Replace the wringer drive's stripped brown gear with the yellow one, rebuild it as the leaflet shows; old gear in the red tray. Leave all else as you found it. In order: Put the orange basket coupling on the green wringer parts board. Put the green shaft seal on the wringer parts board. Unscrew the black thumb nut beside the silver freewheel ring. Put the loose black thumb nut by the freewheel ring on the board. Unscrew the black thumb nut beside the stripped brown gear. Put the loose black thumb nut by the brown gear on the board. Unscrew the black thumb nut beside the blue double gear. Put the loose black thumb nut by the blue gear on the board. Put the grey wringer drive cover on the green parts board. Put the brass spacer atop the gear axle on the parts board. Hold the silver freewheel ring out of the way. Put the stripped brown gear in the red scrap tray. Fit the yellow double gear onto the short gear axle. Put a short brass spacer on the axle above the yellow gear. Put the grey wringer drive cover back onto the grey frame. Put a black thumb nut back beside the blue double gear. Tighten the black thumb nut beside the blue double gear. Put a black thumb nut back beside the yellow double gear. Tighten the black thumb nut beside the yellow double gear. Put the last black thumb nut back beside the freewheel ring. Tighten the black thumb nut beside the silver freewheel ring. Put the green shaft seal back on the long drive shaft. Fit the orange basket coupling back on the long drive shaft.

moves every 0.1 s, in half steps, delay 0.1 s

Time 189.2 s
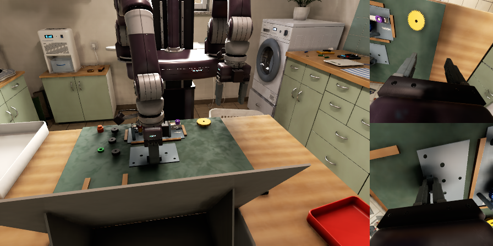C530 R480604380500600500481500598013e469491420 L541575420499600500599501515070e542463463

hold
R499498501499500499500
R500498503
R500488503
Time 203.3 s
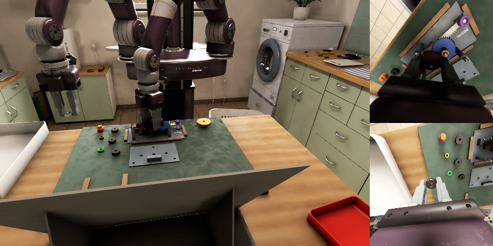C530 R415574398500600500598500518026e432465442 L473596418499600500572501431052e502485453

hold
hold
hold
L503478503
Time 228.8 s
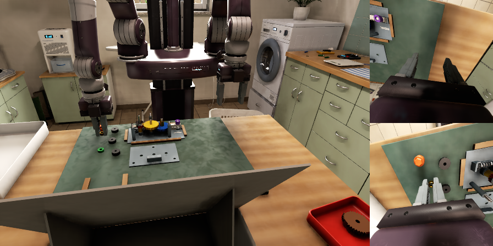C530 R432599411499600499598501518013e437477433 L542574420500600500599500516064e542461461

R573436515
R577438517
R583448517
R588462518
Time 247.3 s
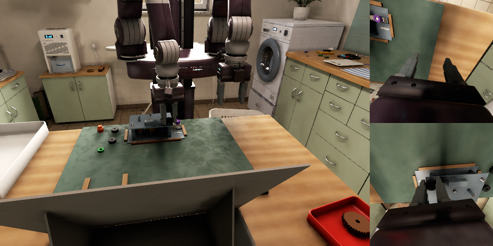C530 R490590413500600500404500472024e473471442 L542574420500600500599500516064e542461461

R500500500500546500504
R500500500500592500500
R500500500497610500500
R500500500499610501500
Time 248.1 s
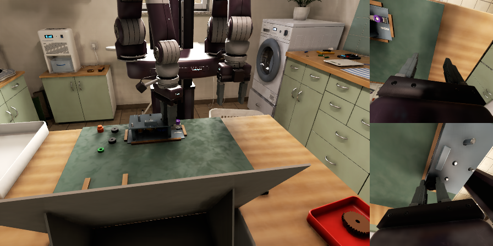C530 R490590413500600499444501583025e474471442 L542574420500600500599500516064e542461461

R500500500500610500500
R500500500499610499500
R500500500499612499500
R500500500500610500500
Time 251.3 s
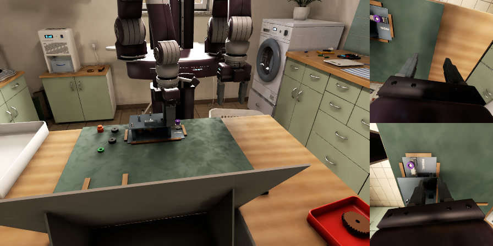C530 R490590413500600499545499411032e474472442 L542574420500600500599500516064e542461461

R500498503500390500500
R499498501500390500500
R499498501500390500500
R500498500500390500500
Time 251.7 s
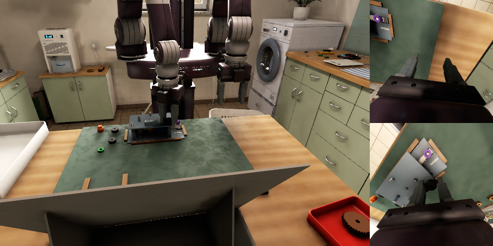C530 R490590413500600499596500472032e474472442 L542574420500600500599500516064e542461461

R501500501500390500500
R500500503500388500500
R499498501500390500500
R499498501500390500500
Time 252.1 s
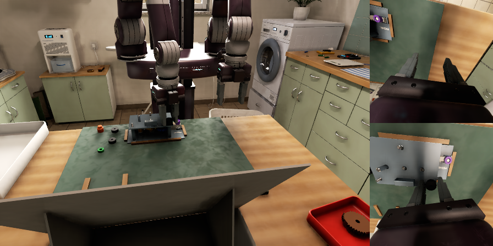C530 R490590413500600499585500552032e474472442 L542575420500600500599500516064e542461461

R499498501500390500500
R500498503500390500500
R500498503500390500500
R499498501499388501500
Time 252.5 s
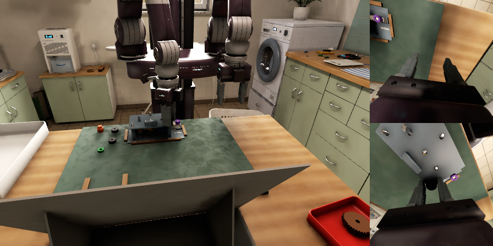C530 R490590413500600500520500598032e473472442 L542575420500600500599500516064e542461461

R499500501499388501500
R500500503500390500500
R500498503500390500500
R499498501500390500500
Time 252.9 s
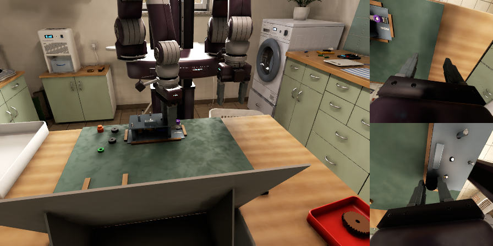C530 R490590413500600499441500581032e474472442 L542575420500600500599500516064e542461461

R499498501500390500500
R499498501500390500500
R499498501500390500500
R501498501499398499500
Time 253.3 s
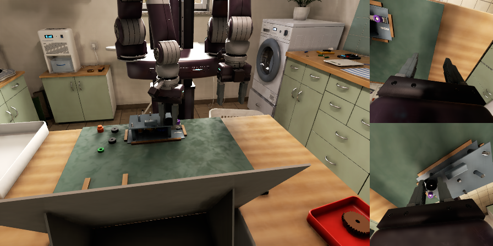C530 R490590413500600499400500500032e474472442 L542575420500600500599500516064e542461461

R501498501499436499500
R499500501500476500500
hold
hold
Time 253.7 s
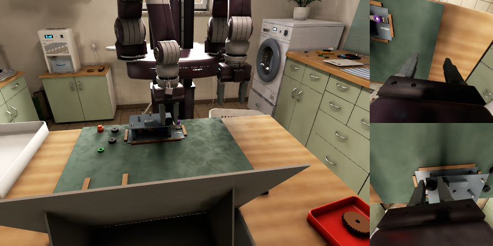C530 R490590413500600499404500471032e474472442 L542575420500600500599500516064e542461461

R500498503500502500488
hold
hold
hold
R500498503500508500493
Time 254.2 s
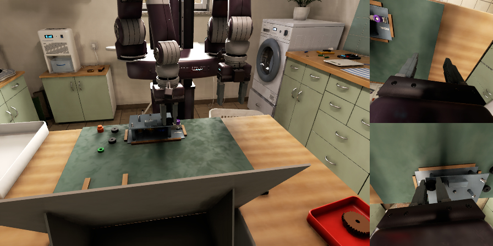C530 R490590413500600499404500472025e474472442 L542575420500600500599500516064e542461461

R500498503500546500504
R500498503500588500500
R500498503500606500500
R500498503500610500500
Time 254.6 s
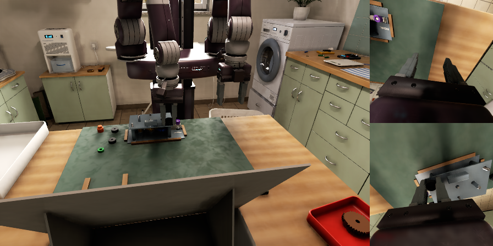C530 R490590413500600499400500505025e474472442 L542575420500600500599500516064e542461461

R500498503500610500500
R501498501500610500500
R501498501500610500500
R501498501500610500500
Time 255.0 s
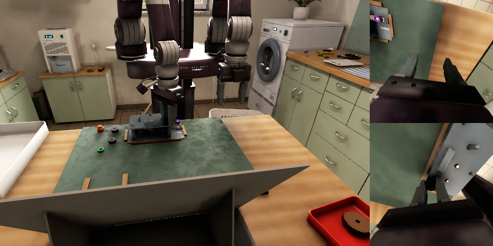C530 R490590413500600499444501583025e474472442 L542574420500600500599500516064e542461461

R501498501500612500500
R501498501500610500500
R501498501500610500500
R501498501500612500500
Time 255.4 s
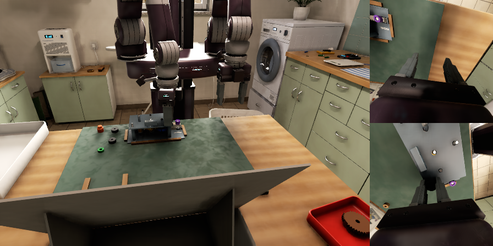C530 R490590413500600499513501599025e474472442 L542574420500600500599500516064e542461461

R501498501500610500500
R501498499500610500500
R501498499500610500500
R500498500500612500500
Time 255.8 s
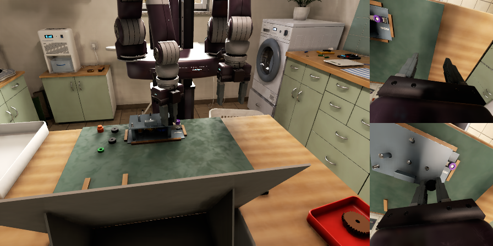C530 R490590413500600500582500558025e474472442 L542574420500600500599500516064e542461461

R500498500497612500500
R500498500497610500500
R500498500500610500500
R500498500500610500500
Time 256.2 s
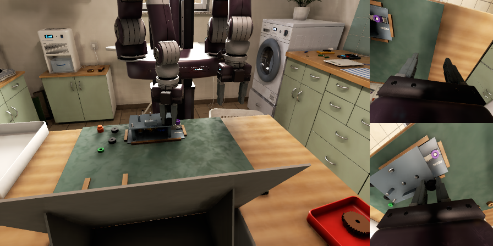C530 R490590413500600499598500478025e474472442 L542575420500600500599500516064e542461461

R500498500500612500500
R500498500500612500500
R499498501500610500500
R499498501497610500500
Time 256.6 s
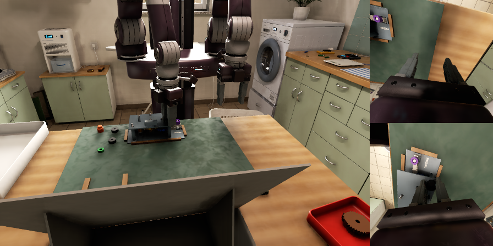C530 R490590413500600500541500409025e474472442 L542575420500600500599500516064e542461461

R499498501497610500500
R499498501500612500500
R499498501500612500500
R499498501500604500510
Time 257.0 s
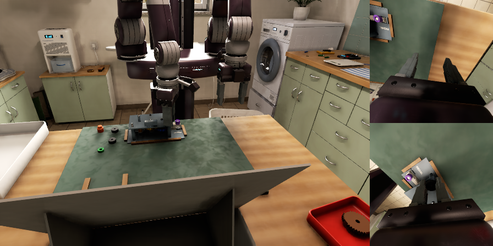C530 R490590413500600499470499405025e474472442 L542575420500600500599500516064e542461461

R499498501500564500507
R499498501500522500500
R500498503
R500498503500492500500
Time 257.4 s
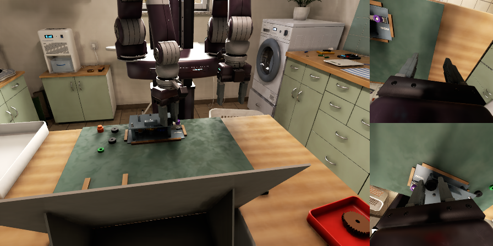C530 R490590413500600499428500430035e474472442 L542575420500600500599500516064e542461461

R500498503500454500500
R499498501500412500500
R499500501500394500500
R499500501500390500500
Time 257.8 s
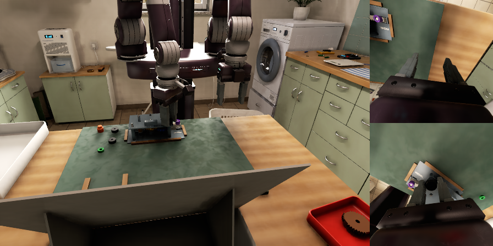C530 R490590413500600499465499406032e474472442 L542575420500600500599500516064e542461461

R500498503500390500500
R500498503500388500500
R500498503500388500500
R499498501500390500500
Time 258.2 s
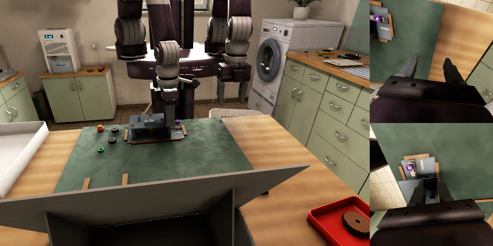C530 R490590413500600499535499407032e474472442 L542575420500600500599500516064e542461461

R499498501500390500500
R499498501500390500500
R500498503500390500500
R500500503500390500500
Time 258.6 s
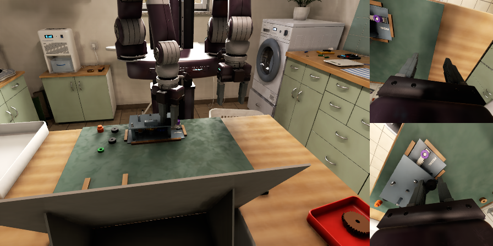C530 R490590413500600499593500463032e474472442 L542575420500600500599500516064e542461461

R499500501500390500500
R500498500500388500500
R500498500500390500500
R500498503500390500500
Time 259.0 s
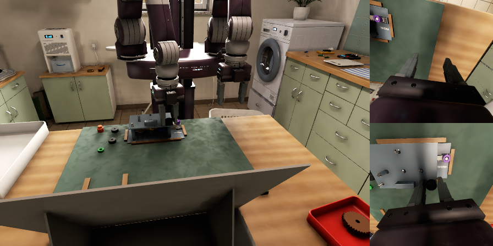C530 R490590413500600499590500543032e474472442 L542575420500600500599500516064e542461461

R500498503500390500500
R499498501499390501500
R499500501499388501500
R500500503500388500500
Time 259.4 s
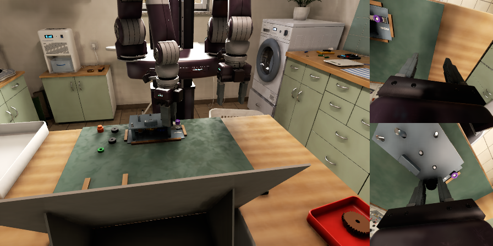C530 R490590413500600499520501598032e474472442 L542575420500600500599500516064e542461461

R500498503500390500500
R499498501500390500500
R499498501499390501500
R499498501499390501500
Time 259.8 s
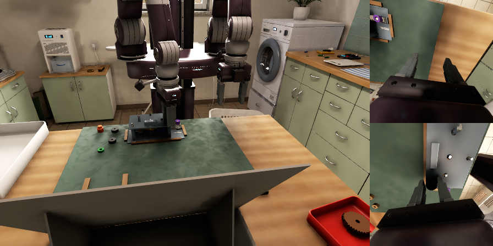C530 R490590413500600500449501586032e474472442 L542575420500600500599500516064e542461461

R500498503500390500500
R500498503500390500500
R499498501500390500500
R499498501500396500500
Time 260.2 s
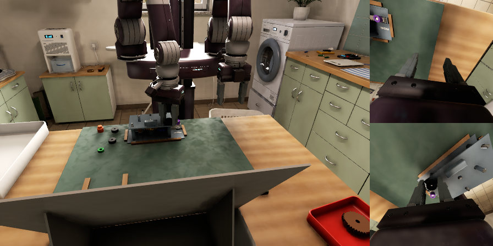C530 R490590413500600499402500521032e474472442 L542575420500600500599500516064e542461461

R499500501500434500500
hold
hold
hold
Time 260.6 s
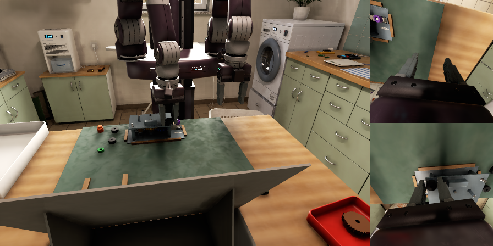C530 R490590413500600499404499472032e474472442 L542575420500600500599500516064e542461461

R500498503500500500488
hold
hold
hold
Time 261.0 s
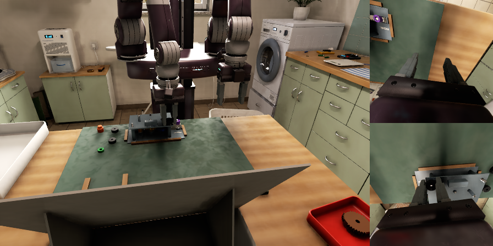C530 R490590413500600499404499472024e474472442 L542575420500600500599500516064e542461461

R500498500499526499500
R500498500499570499493
R500498500500600500504
R500498500500608500500
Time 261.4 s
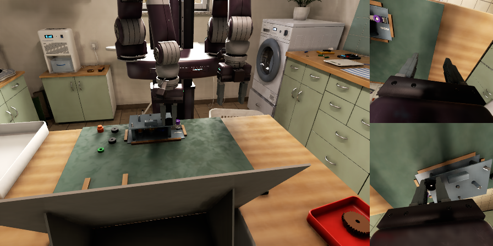C530 R490590413500600499400500505024e474472442 L542574420500600500599500516064e542461461

R500498500500610500500
R500498500500610500500
R500498500499612499500
R501498501499610499500
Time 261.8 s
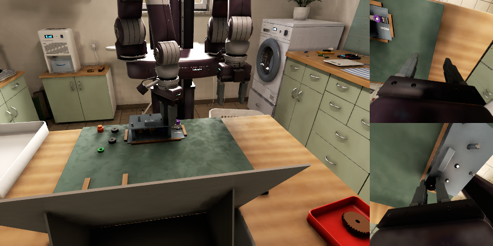C530 R490590413500600499444501583024e474472442 L542574420500600500599500516064e542461461

R500498500500610500500
R500498500500612500500
R500498500500612500500
R500498500499610499500
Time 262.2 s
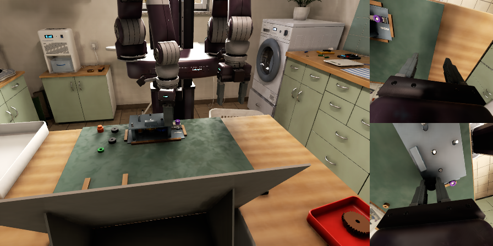C530 R490591413500600500514500599024e474472442 L542574420500600500599500516064e542461461

R500498500500610500500
R500498500500610500500
R500498500499610501500
R500498500499610501500
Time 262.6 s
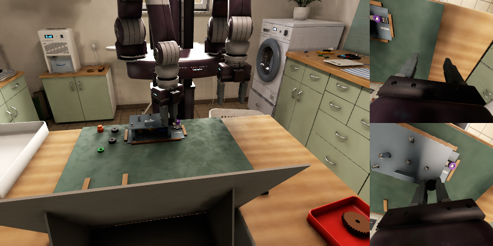C530 R490591413500600500582500557024e474472442 L542574420500600500599500516064e542461461

R500498500499610499500
R500498500499610499500
R500498500500612500500
R500498500500612500500
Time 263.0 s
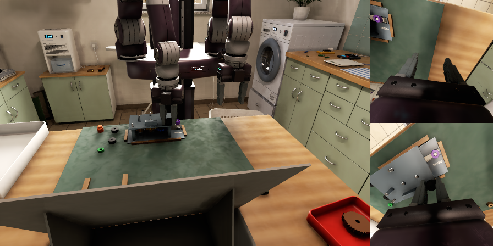C530 R490591413500600500595500468024e474472442 L542575420500600500599500516064e542461461

R500498500499610501500
R500498500497610500500
R500498500497610500500
R500498500500610500500
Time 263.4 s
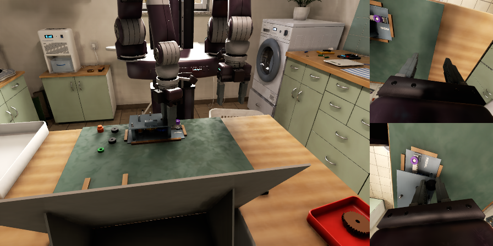C530 R490591413500600499550499413024e474472442 L542574420500600500599500516064e542461461

R500498500500612500500
R499498501500612500500
R499498501497610500500
R499498501497610500500
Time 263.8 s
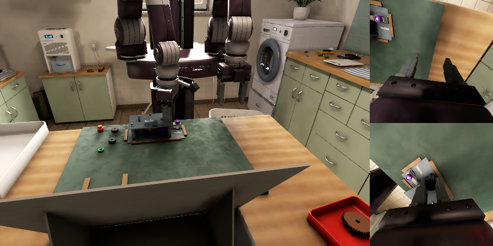C530 R490591413500600499461499408024e474472442 L542575420500600500599500516064e542461461

R500498500500586500510
R500498500500542500508
hold
hold
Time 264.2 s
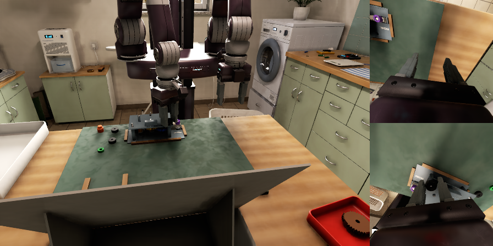C530 R490591412500600500428500431032e474472442 L542575420500600500599500516064e542461461

R498498504500478500500
R498498504500438500500
R500498503500410500500
R500500503500400500500
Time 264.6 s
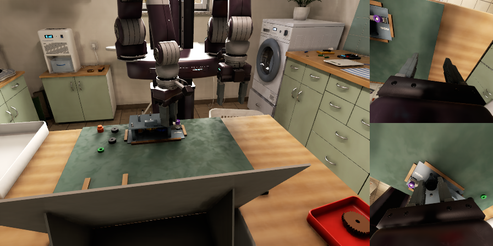C530 R490590413500600499452500412032e474472442 L542575420500600500599500516064e542461461

R499500501500400500500
R499498501500400500500
R499498501500402500500
R500498503500400500500
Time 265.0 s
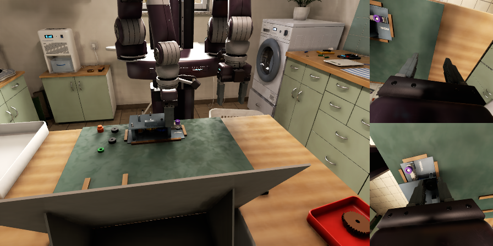C530 R490591413500600499525499403032e474472442 L542575420500600500599500516064e542461461

R500498503500400500500
R499498501500402500500
R499500501500400500500
R499500501500400500500
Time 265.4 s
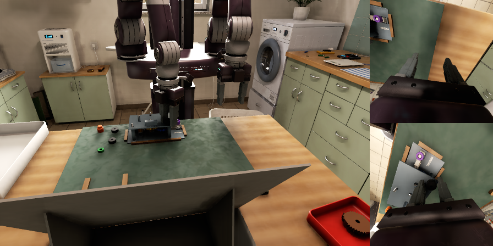C530 R490591413500600499588500453032e474472442 L542575420500600500599500516064e542461461

R500498503500400500500
R501498501500400500500
R500498500500400500500
R499498501500402500500
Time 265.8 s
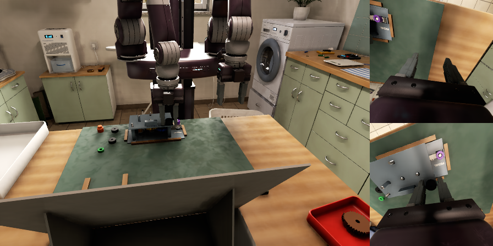C530 R490591413500600499599500517032e474472442 L542575420500600500599500516064e542461461

R499498501500424500500
R500498503500462500500
hold
hold
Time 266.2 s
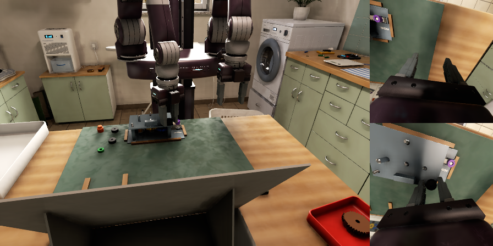C530 R490590413500600499582500558032e474472442 L542575420500600500599500516064e542461461

R499500501500500500487
hold
hold
hold
R499500501500524500493
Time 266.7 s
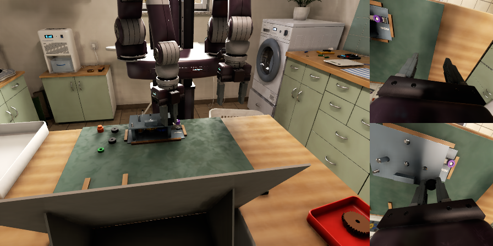C530 R490590413500600499582500558025e474472442 L542574420500600500599500516064e542461461

R499500501500568500504
R499500501500598500500
R500500503500608500500
R500500503500608500500
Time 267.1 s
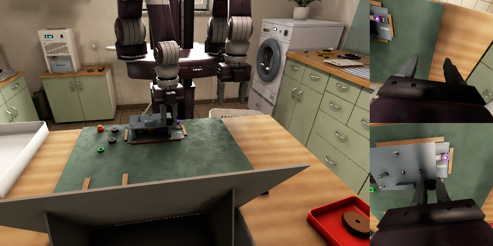C530 R490591413500600499598500519025e474472442 L542575420500600500599500516064e542461461

R500500503500608500500
R500500503500608500500
R501500501500608500500
R501500501500608500500
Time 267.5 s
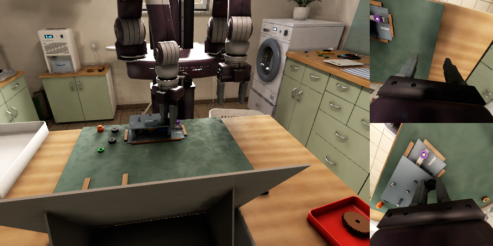C530 R490591413500600499581499442025e474472442 L542575420500600500599500516064e542461461

R501500501500608500500
R501500501500608500500
R501500501500608500500
R501500501500584500500
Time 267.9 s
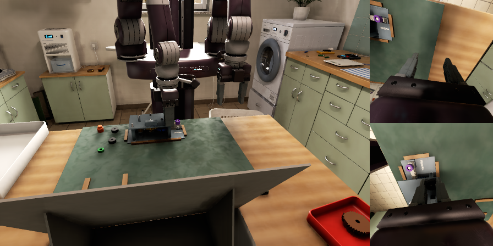C530 R490591413500600499505499400025e474472442 L542574420500600500599500516064e542461461

R500500500500544500500
hold
hold
R499498501499500499510
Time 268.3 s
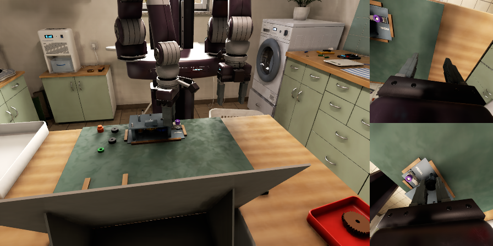C530 R490591413500600500476500403024e474472442 L542575420500600500599500516064e542461461

hold
R499496501500494500500
R500480503500462500500
R497462503500428500500
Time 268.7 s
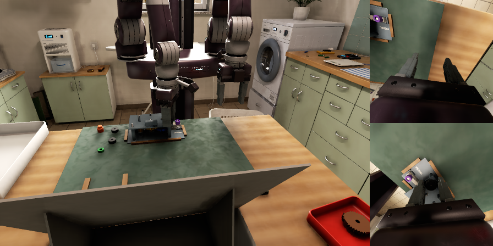C530 R490590413500600500481500402034e473471443 L542575420500600500599500516064e542461461

R481460506500412500500
R461470511500410500500
R433484512500404500500
R407494516500398500503
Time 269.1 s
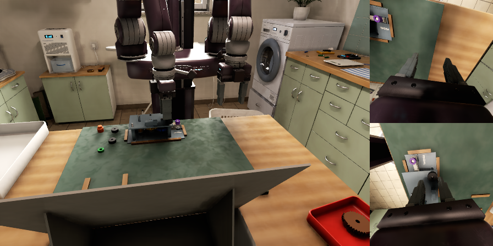C530 R486583414500600499536499407034e469466446 L542575420500600500599500516064e542461461

R396498518500394500500
R394498519499392501503
R394502522500392503500
R394506522500392503500
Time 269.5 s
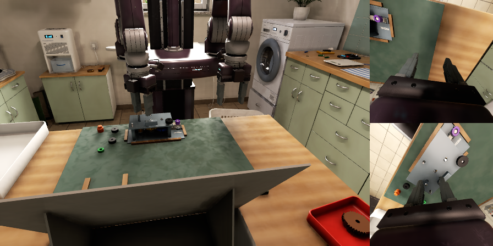C530 R462583417502600499595498469039e454463449 L542574420500600500599500516064e542461461

R401524518500392503500
R413542516498396504503
R434556513498414504500
R457560509500436503500
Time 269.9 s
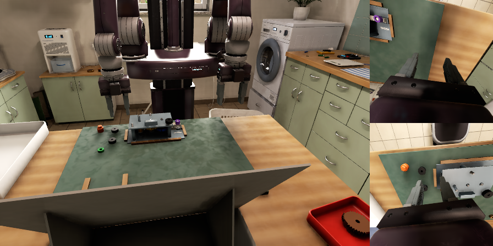C530 R442589421501600499590499544042e443468444 L542574420500600500599500516064e542461461

R478546506500464503500
R493524504
R500510503
hold
